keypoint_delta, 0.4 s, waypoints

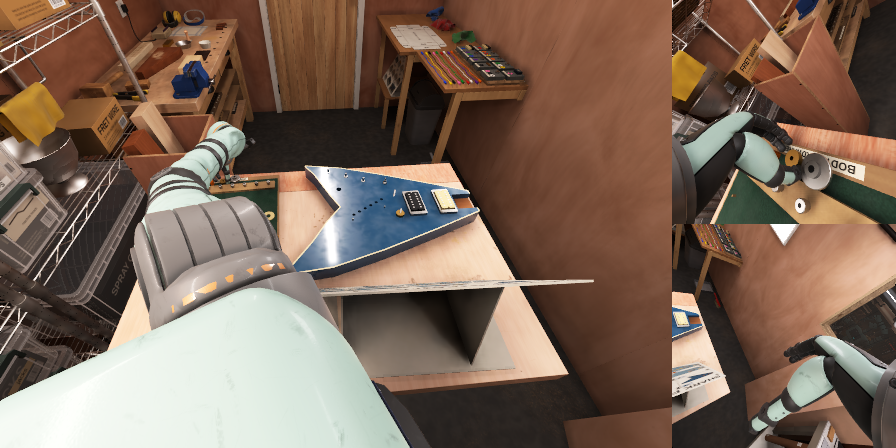R 286 31 124, 0 100 0, 87 0 50, 81, tips 13 -10 103, 18 89 104, 3 90 105. L -357 583 694, 0 100 0, 88 0 -47, 30, tips 13 -18 104, 20 -61 105, 5 -60 105. Base. Head 60 49. Camera 605, 0 75 66, 100 0 0

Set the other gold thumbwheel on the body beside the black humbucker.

R500500501500500499500500499 L500501500493500505508500497t500496500i500505500m500505500 B500500500 E499499
